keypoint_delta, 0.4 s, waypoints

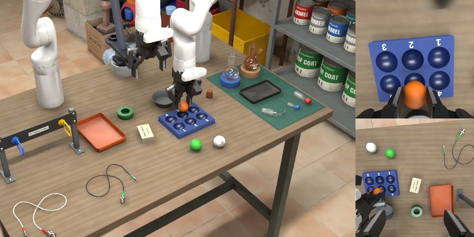R -72 817 1306, 0 100 0, -86 0 -52, 85. L 39 1023 1432, 0 100 0, -86 0 -52, 37. Camera 1096, 1 61 79, 100 -2 0

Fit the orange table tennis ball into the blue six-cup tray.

R500500500 L501524500503500502495500497
